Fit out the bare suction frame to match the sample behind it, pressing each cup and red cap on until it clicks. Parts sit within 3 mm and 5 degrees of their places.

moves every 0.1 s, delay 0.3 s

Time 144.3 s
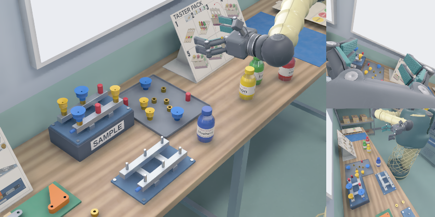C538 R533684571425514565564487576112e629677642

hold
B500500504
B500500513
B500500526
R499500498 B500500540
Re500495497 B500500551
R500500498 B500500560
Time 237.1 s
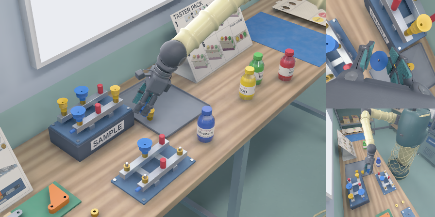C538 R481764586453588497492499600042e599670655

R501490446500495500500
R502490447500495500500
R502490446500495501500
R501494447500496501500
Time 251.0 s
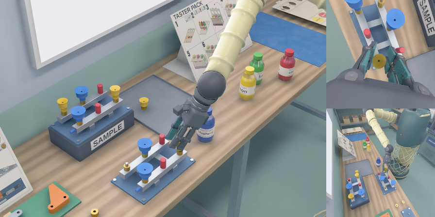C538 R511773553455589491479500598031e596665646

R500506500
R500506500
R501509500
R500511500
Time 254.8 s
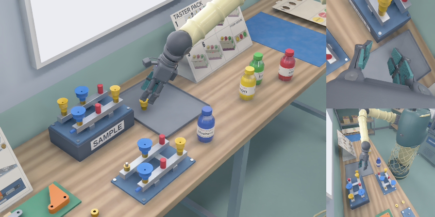C538 R486767612454589501502500600053e608670669

R493521516
R497517506
R499511501
R500505499500500500500
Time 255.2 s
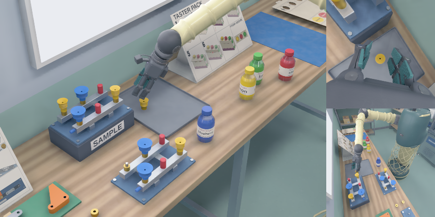C538 R479776629453588503507500600053e608679672

hold
hold
hold
hold
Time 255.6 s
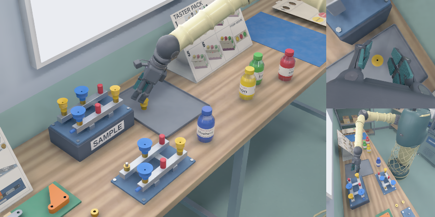C538 R478781631453588503507500600053e607683672

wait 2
R502504500500500500494
R503508499
R502514499
R501517500
R500516500
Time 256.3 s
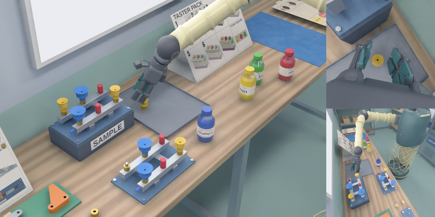C538 R479782631453588503507500600047e607683672

R500511500
R500505499
R500501499
hold
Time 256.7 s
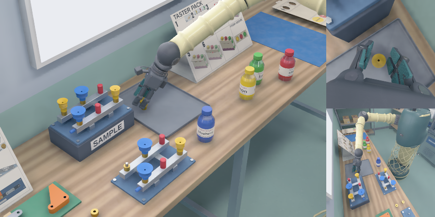C538 R479789631453588503507500600047e606686672

R500500500500500500482
hold
hold
hold
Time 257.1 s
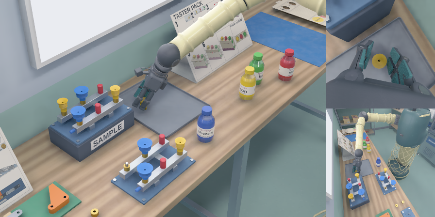C538 R479790631453588503507500600047e605687672

hold
hold
hold
R500490499
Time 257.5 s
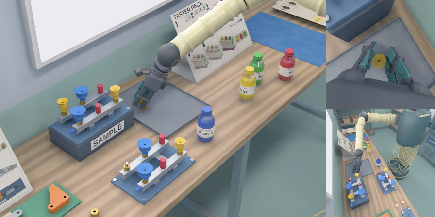C538 R479790631453588503507500600031e605687672

R500480497
R501471487
R501470477500499500500
R500475473
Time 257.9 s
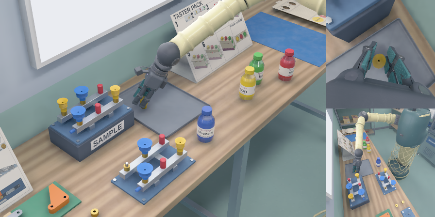C538 R479787631453588503507500600030e606686672

R500484476500498500500
R500492486
hold
hold
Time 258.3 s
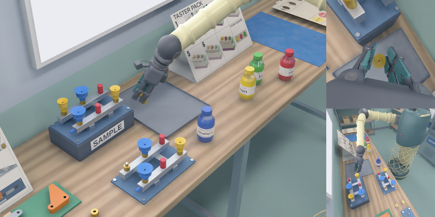C538 R479776621453588503506500600030e606679669

hold
R501497490500499500500
R501493478500498500500
R501489464500497500500
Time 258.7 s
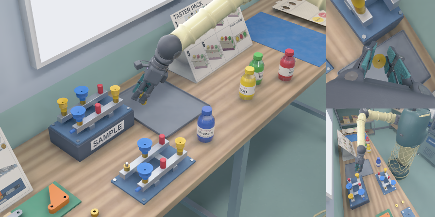C538 R479775619453588502505500600030e605677668

R500488453500496500500
R499488448501495500500
R499488447500494500500
R498488447500494500500
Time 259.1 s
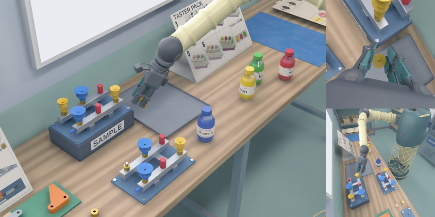C538 R479771608453588500501500600030e603676665

R496489448500494500500
R494489447500494500500
R492489448500495500500
R490488448500495500500
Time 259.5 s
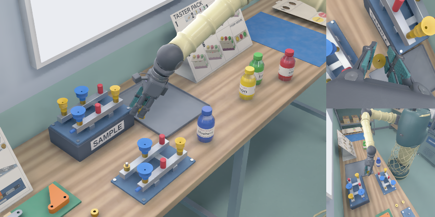C538 R478766585453588497493500600030e597672654

R489489447499494500500
R489491448500495500500
R488493449500495500500
R488499451500496501500
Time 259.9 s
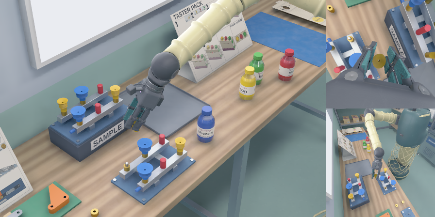C538 R474761562454588493484500599030e590672640

R490507457500498501500
R494516472
R497522486
R499518496
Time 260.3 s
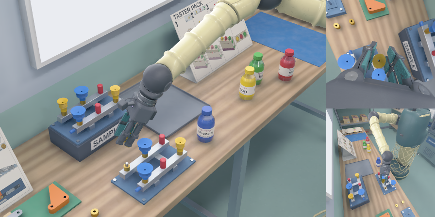C538 R469760540454588490478500598030e584676624

R500512500
R500505501499499500500
hold
R500499501500500500497
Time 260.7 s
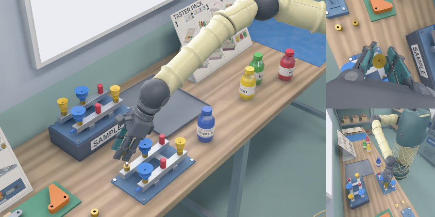C538 R468768535454588490478500598031e581681616

hold
hold
hold
R500500500
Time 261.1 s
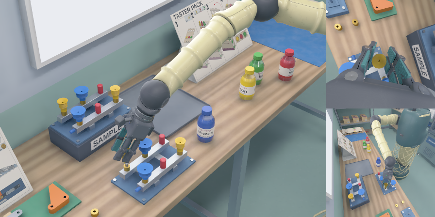C538 R468769535454588489477500597033e580682617

R500500500500500500505
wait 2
R501503500
R501505499
R500507499
R500507500
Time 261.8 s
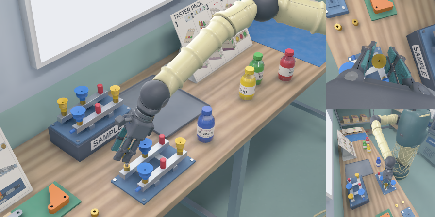C538 R468769535454588489477500597034e580682617

R501507500
R501506500
hold
hold
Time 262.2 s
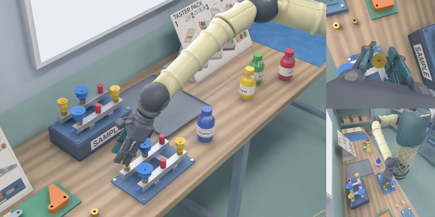C538 R468771535454588489477500597034e580684616

hold
hold
hold
R500502500500500500490
R500504500
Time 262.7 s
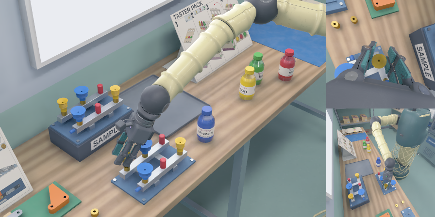C538 R468773535454588489477500597034e580684616

R500505500
R500506500
R500509500
R500512500
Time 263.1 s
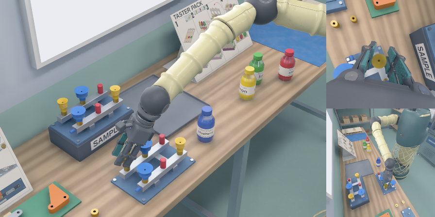C538 R468774535454588489477500597033e580685616

hold
hold
R500504500
R500499500
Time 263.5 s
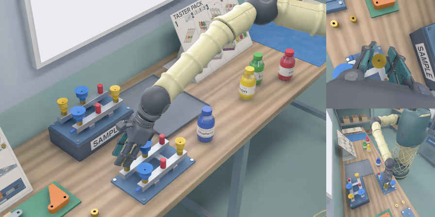C538 R468774535454588489477500597033e580685616

R500497500
hold
hold
R500498500500500500516
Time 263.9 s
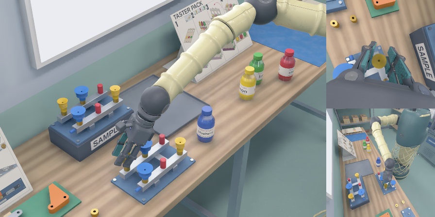C538 R468774535454588489477500597033e580685617

R500499500
R501501500
hold
hold
hold
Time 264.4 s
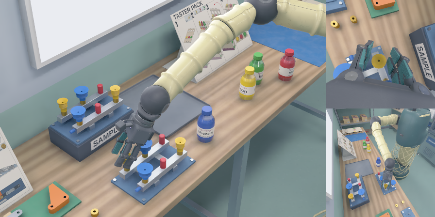C538 R468774535454588489478500597050e580685617

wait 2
R500491500
R501479500
R503465500
R506457501500500500540
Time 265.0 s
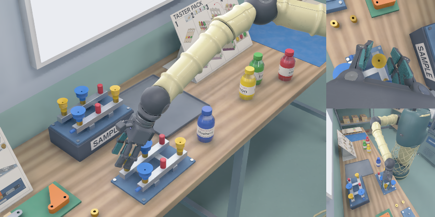C538 R468774535455588489477500597049e580685617

R516454504
R527458507
R531464508
R530472507
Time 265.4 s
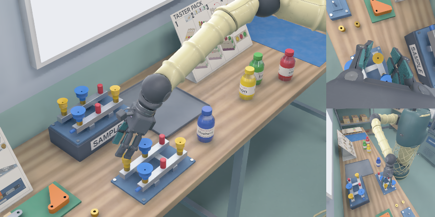C538 R469760535454588489477500597050e582677619

R522482505
R513489503
R506496501
hold
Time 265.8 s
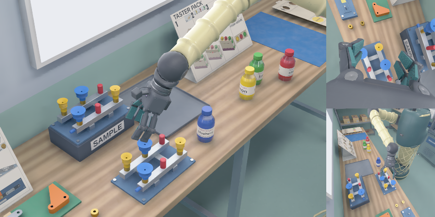C538 R482744538454588489477500597089e589663628

hold
hold
hold
hold
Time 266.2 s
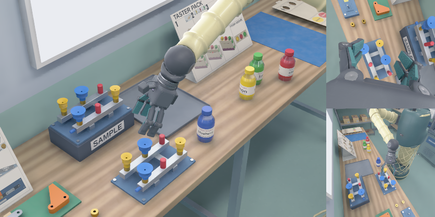C538 R485742539454588489477500597089e591660630

hold
hold
hold
hold
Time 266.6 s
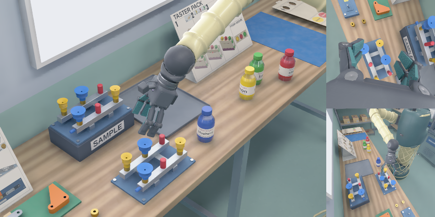C538 R485742539454588489477500597089e591661630

hold
hold
hold
hold
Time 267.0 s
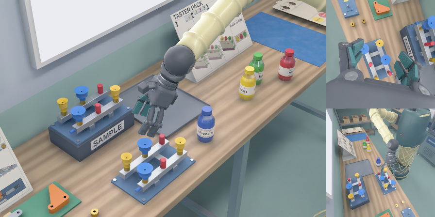C538 R485742539454588489477500597089e591661630

done
